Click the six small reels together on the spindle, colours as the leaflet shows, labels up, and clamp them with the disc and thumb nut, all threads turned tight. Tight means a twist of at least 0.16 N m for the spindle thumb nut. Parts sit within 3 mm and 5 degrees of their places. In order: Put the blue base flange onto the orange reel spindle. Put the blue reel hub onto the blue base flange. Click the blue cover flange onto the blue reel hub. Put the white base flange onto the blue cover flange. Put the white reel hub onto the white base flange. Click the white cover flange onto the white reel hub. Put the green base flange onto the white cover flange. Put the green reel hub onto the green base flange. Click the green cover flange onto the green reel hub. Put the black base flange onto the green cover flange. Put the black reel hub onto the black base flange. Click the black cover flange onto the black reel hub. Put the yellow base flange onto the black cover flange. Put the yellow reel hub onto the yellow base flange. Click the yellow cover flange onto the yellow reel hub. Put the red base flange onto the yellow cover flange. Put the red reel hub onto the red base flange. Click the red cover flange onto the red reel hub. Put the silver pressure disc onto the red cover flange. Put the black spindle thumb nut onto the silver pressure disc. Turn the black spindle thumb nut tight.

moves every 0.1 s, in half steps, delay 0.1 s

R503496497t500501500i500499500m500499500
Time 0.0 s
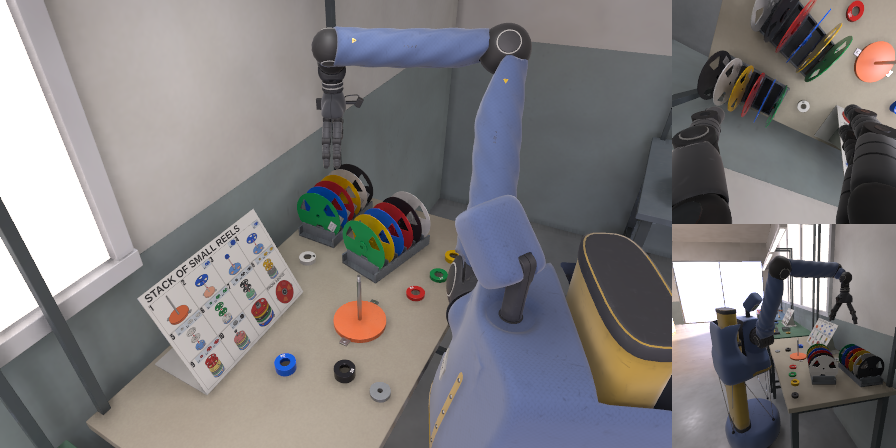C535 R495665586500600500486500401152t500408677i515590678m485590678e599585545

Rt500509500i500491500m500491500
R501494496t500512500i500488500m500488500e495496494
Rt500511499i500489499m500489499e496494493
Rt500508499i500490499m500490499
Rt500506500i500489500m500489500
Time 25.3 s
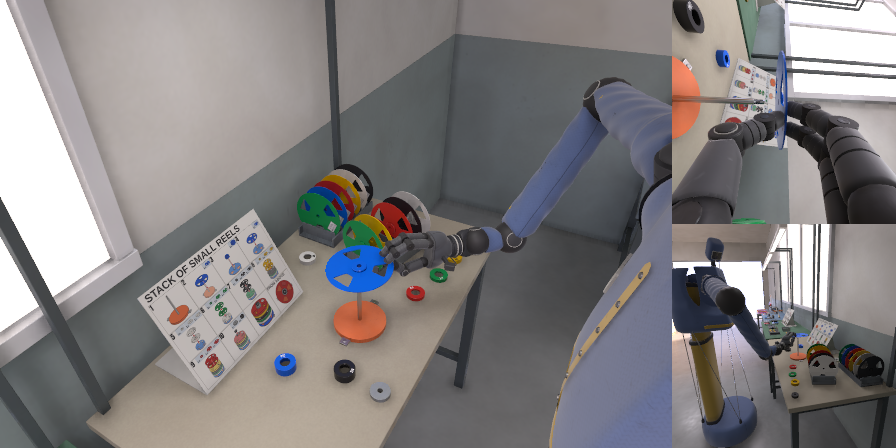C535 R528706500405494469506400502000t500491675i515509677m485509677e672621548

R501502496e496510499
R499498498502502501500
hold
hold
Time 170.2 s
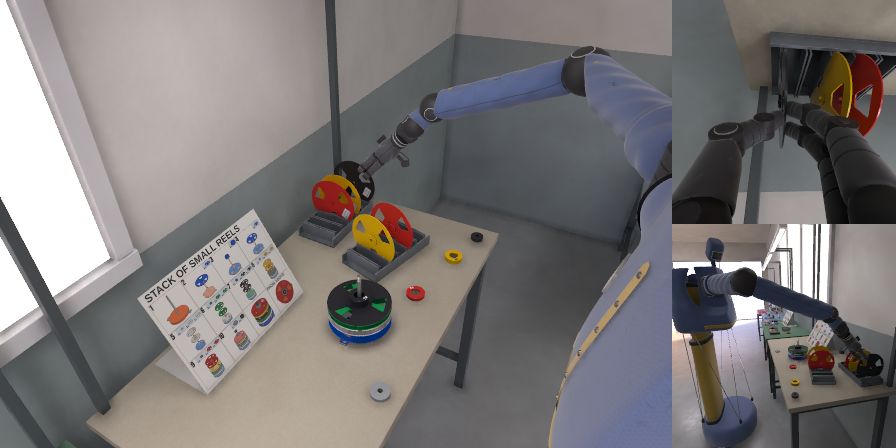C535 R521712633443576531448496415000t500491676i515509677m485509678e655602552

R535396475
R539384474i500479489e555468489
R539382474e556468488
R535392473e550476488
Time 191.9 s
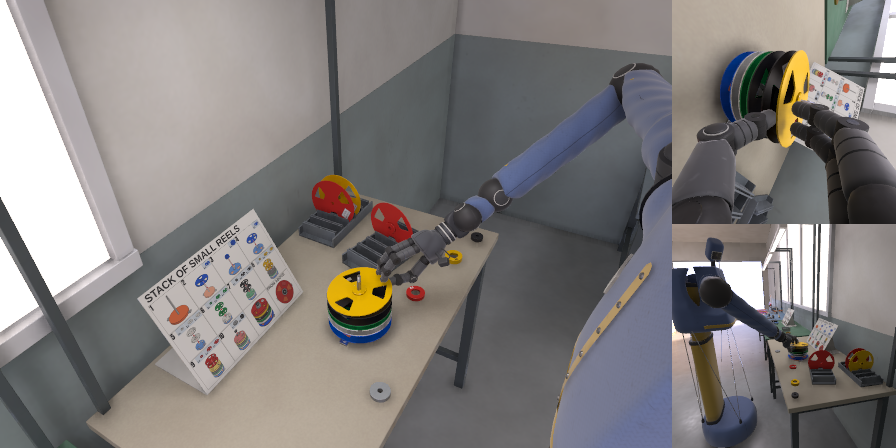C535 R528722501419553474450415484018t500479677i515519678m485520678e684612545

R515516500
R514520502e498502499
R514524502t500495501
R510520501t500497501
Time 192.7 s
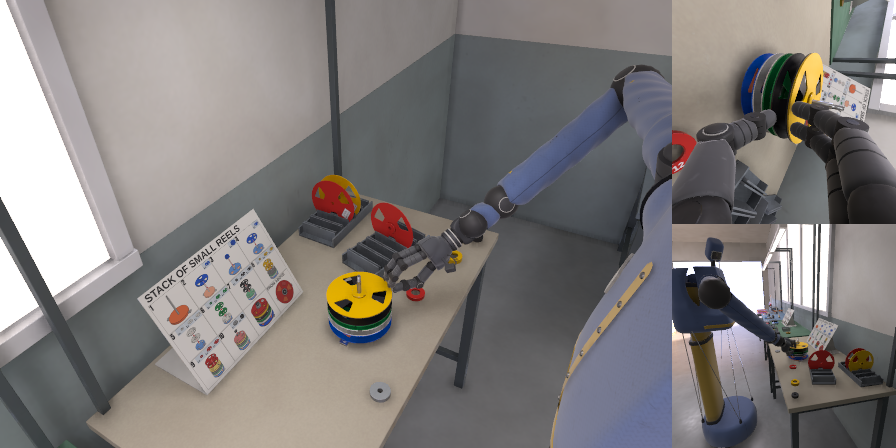C535 R533728502419553473449415484018t500478677i515519678m485520678e685613545

R510482501t500498500i500503500m500503500
R523466507t500490500i500511500m500511500
R534454512502498499500t500482500i500519500m500519500
R540454518504498495500t500478499i500523500m500522500
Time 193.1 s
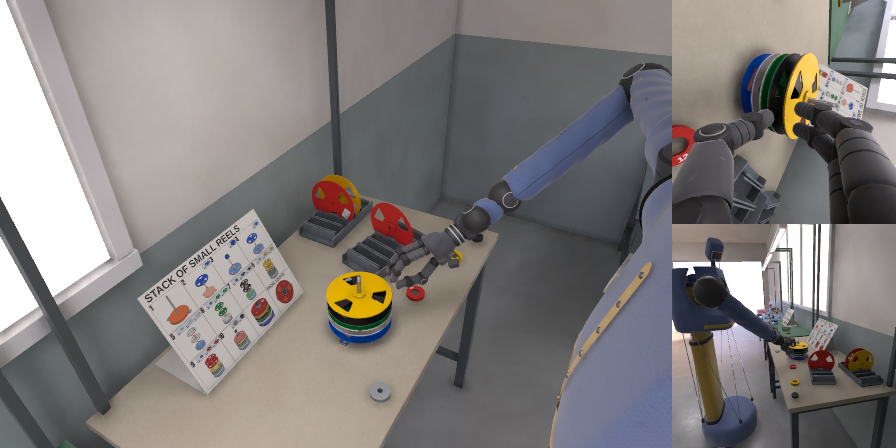C535 R535725503419553474449415484025t500475677i515523678m485523678e689612544

R547472531506496487500m500516500
R553492547511492478500t500492500
R564510565518488468500
R573516578522484461500
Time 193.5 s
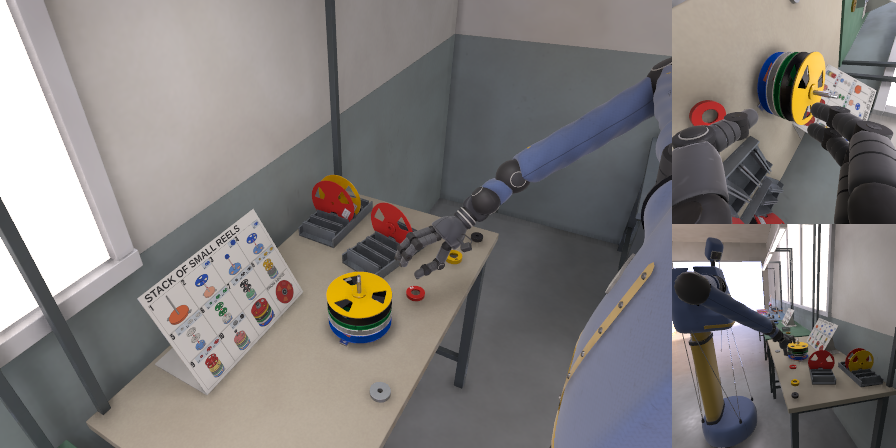C535 R547720511427563474441423477069t500454677i515545678m485545678e701607539

R581522585521484456500
R581526587522484454500
R581528587524484453500
R581528587525484451500
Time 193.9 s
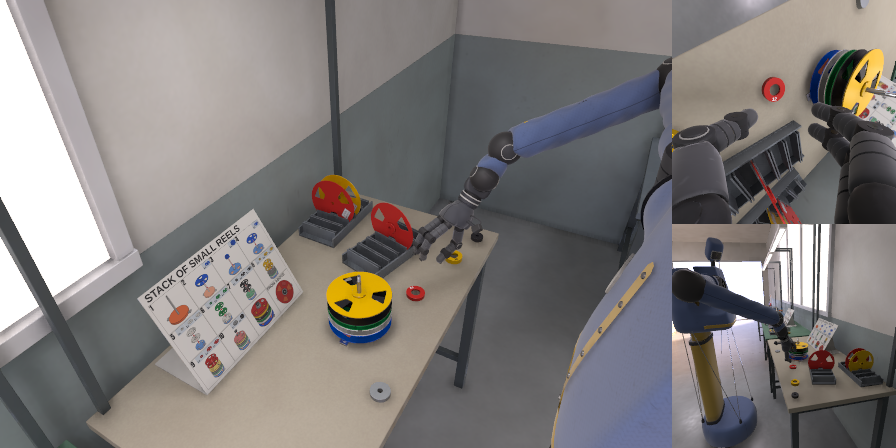C535 R564726530451585479426447459070t500453677i515546678m485545678e705605537

R579530586525484451500
R575528583524484453500e437494529
R566526572523486459500e437490529
R555520560519490464500e443494523
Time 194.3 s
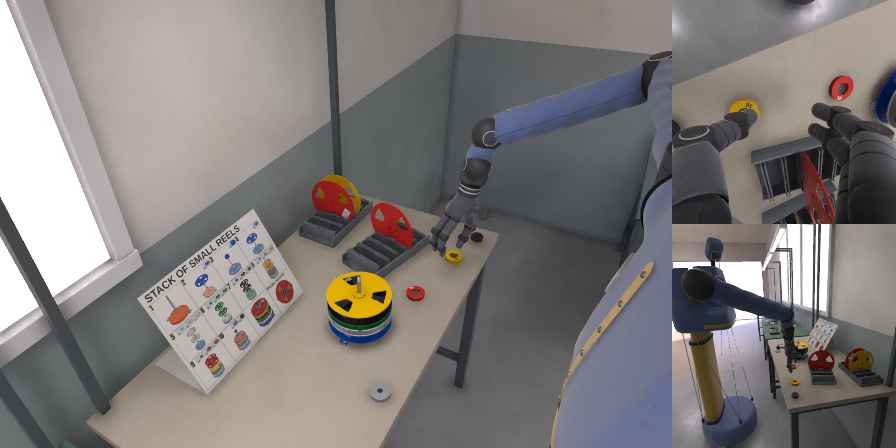C535 R582733548482598490420480444070t500453677i515546678m485545678e697604541

R540514541514492473500
R527508527510494480500
R515504513
R506500502504500495500
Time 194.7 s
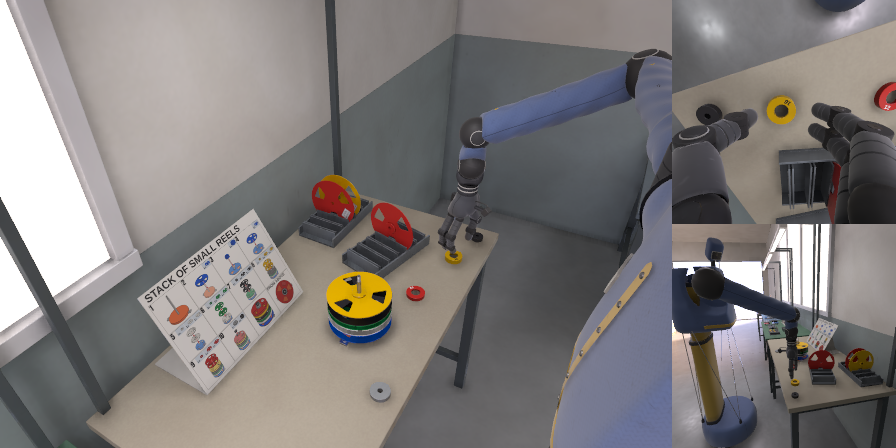C535 R589736556497600498421496439070t500453677i515546678m485545678e689604544

hold
hold
hold
R497512503
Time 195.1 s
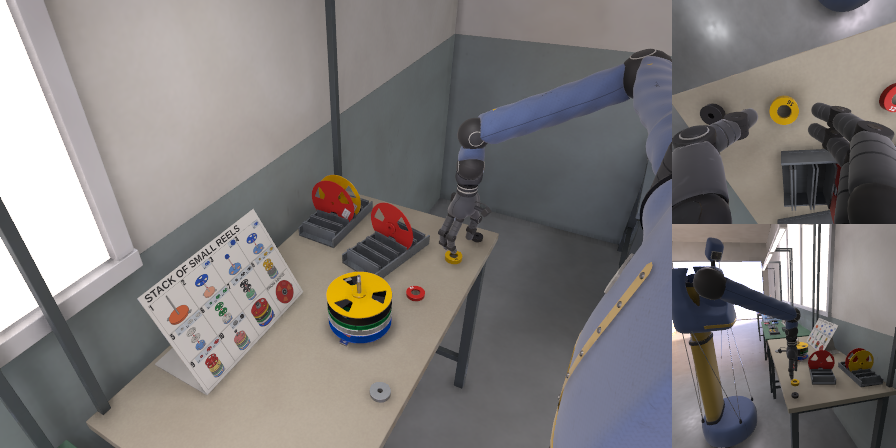C535 R590736557499600499421499438070t500453677i515546678m485545678e688604545

R494526507
R491538508
R491542510
R494538507
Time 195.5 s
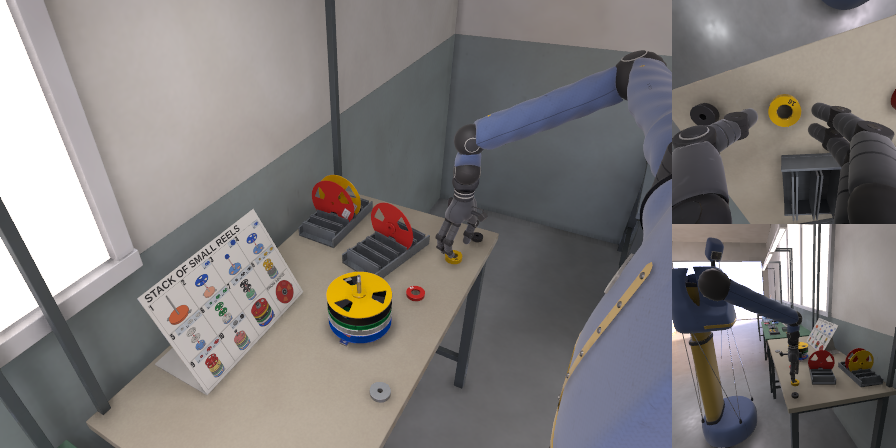C535 R588743559500600499421499439070t500453677i515546678m485545678e684605546

R498530501
R501524498
R501520496
R501512496
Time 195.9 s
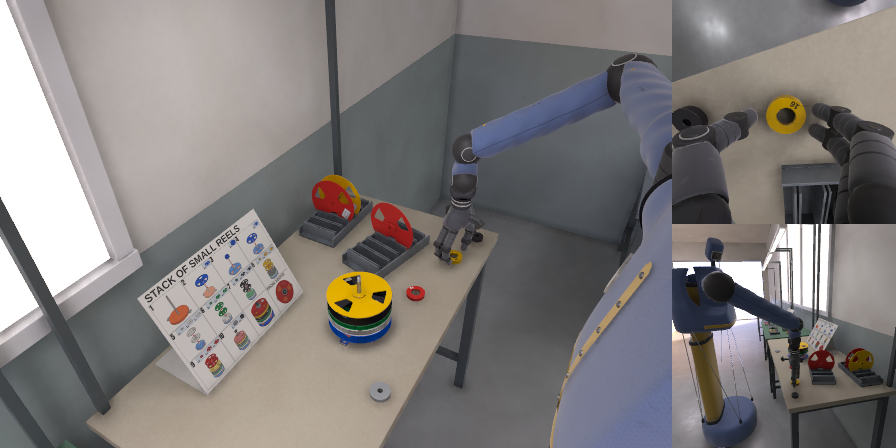C535 R588750560500600499421499438070t500453677i515546678m485545678e680607547

hold
hold
hold
R499498498t500509500i500492500m500492500
R499500498t500512500i500488500m500488500
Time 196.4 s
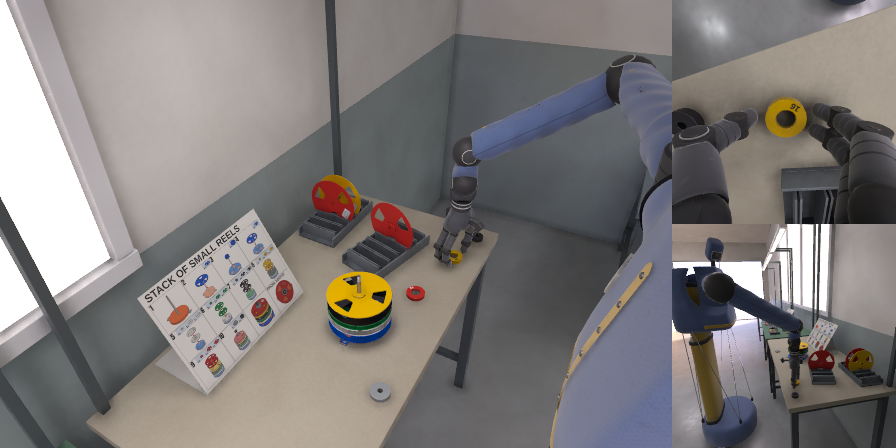C535 R588751560499600499421499438070t500453677i515546678m485545678e680607547

Rt500512500i500488500m500488500
Rt500502499i500499500m500499500
Rt500506498i500497499m500497499
Rt500512497i500493498m500493498
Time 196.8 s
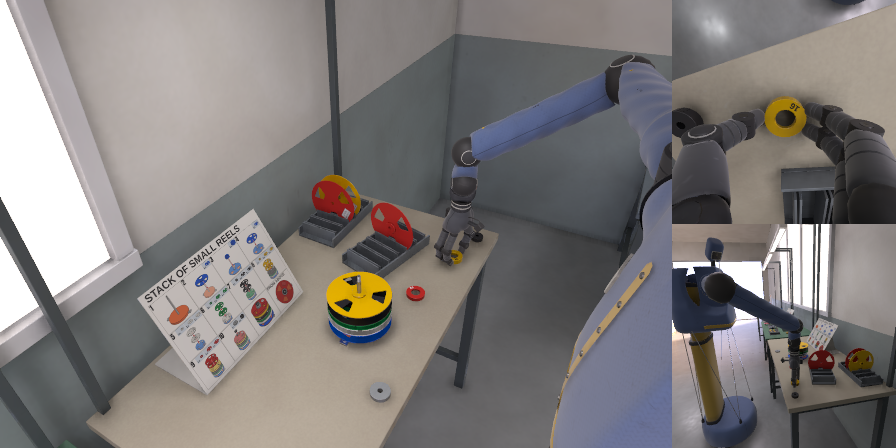C535 R588752560500600499421499438050t500463677i515536678m485536678e679608547

Rt500514497i500490498m500489498
hold
Rt500513497i500489498m500488498
R501494498
R501478498
R501462498
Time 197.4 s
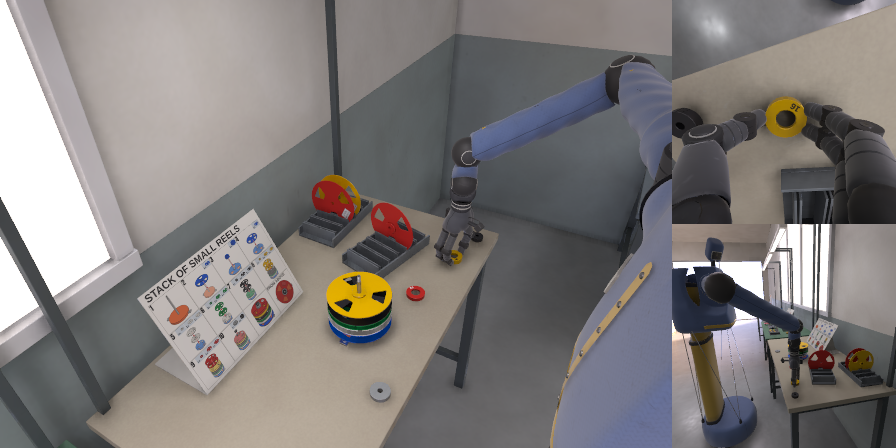C535 R588752560499600499421499438046t500466676i515534678m485535678e679608547

R501454496e511488497
R501460496e509484498
R501474498e504490499
hold
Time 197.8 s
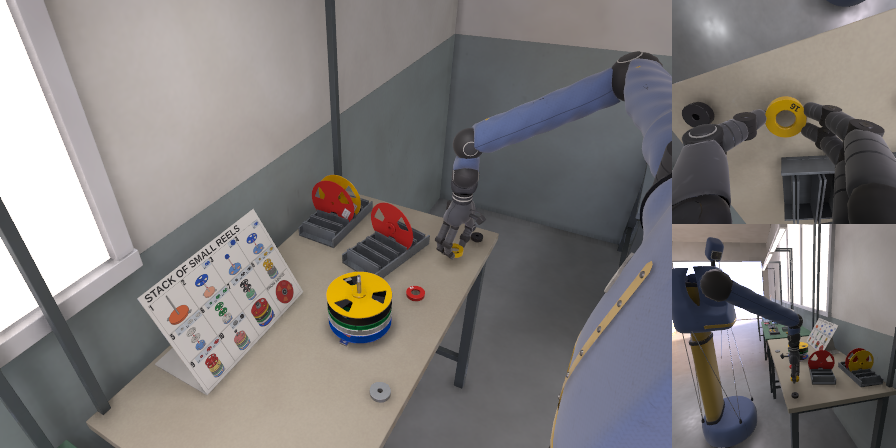C535 R588745560499600499421499438046t500466676i515534678m485535678e682605546

hold
hold
hold
hold
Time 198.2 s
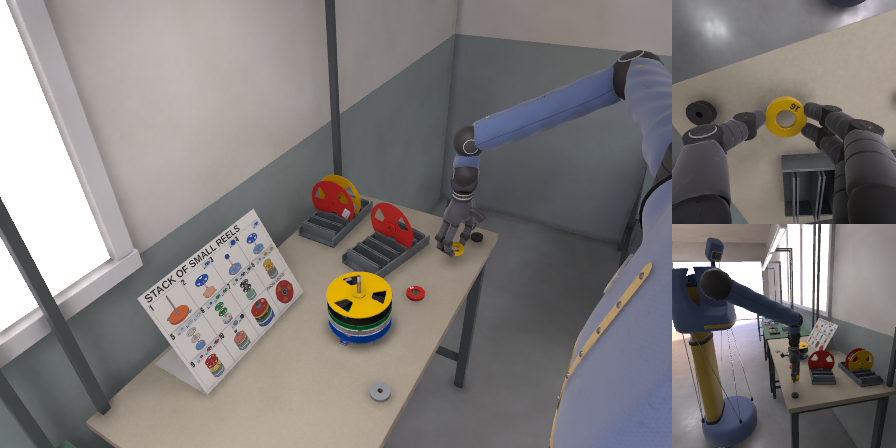C535 R588743560499600499421499438046t500466676i515534678m485535678e683605546

R498478493502498501500
R493462489502496501500
R474452475500492500500
R454452459500488500500
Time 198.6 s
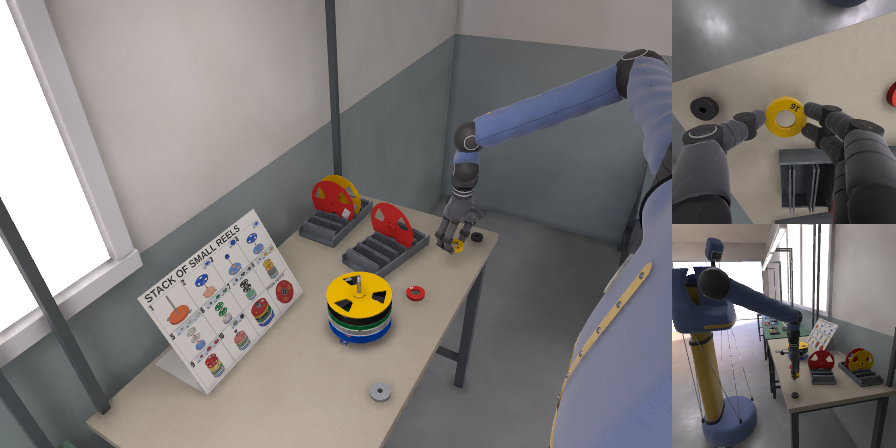C535 R587740559499600500422499437046t500466676i515534678m485535678e684604546

R432448442500482500500
R418448432500478500500
R410448425498474499500e421482520
R412452424498474499500e415478518
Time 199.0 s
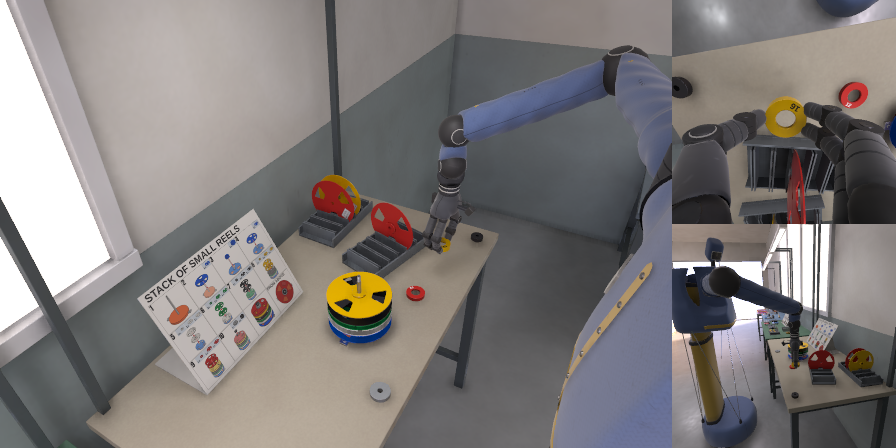C535 R574729548498600500430499428046t500466676i515534678m485535678e675602549

R412452424500474500500
R410454423500474500500
R410454423500474500500
R410454423498474499500e400482506
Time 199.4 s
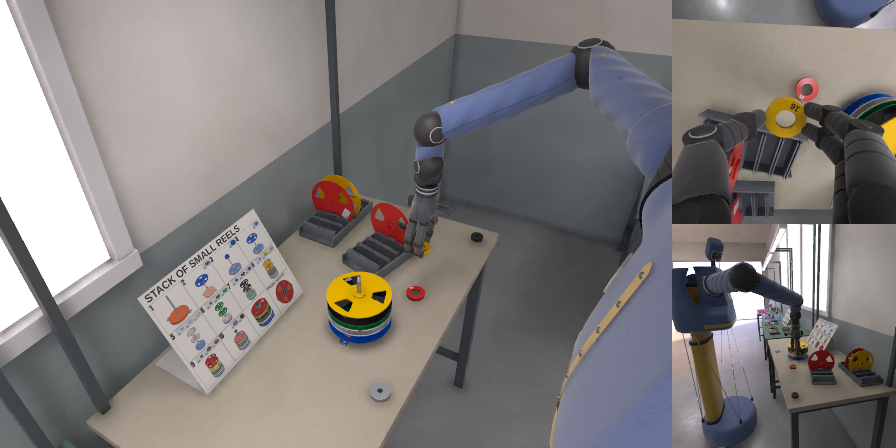C535 R555720533499600500445499416046t500466676i515534678m485535678e656598552

R410454423498474499500e399474503
R408454422500474500500e394476498
R408454422500474500500e393476493
R411458421500476500500e393478487
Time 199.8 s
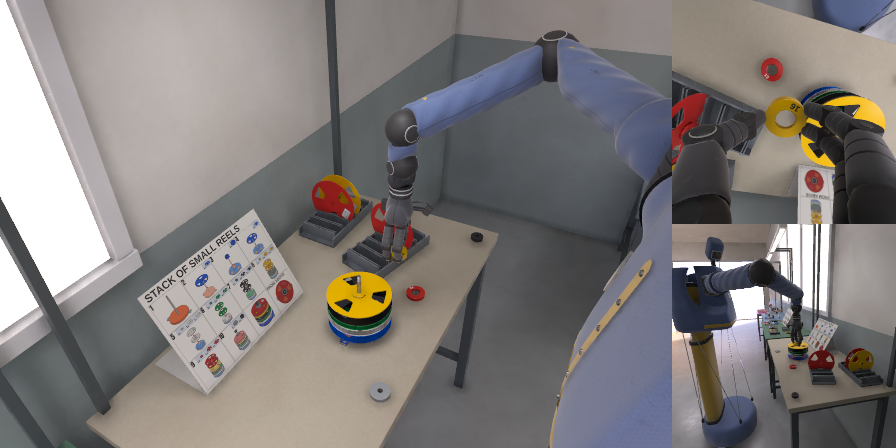C535 R533710515499600499465499406046t500466676i515534678m485535678e633592553

R412456426500476500500
R415464427500476500500
R426472434500480500500e406458474
R441484447500484500500e421436472
